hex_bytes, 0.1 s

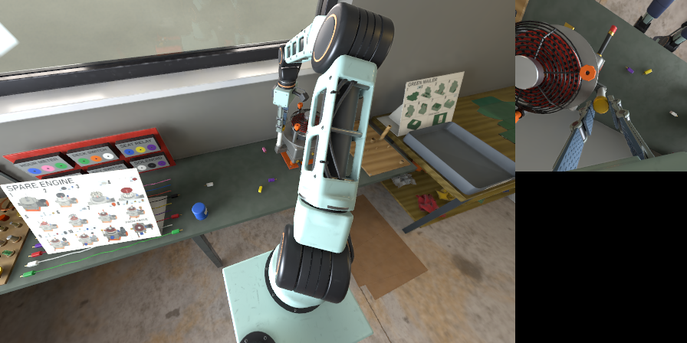R 106 525 661, 0 100 0, -45 0 -89, 31. Base. Camera 1538, 0 79 61, 100 0 0

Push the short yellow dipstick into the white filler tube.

800800800800800800AA6800800800
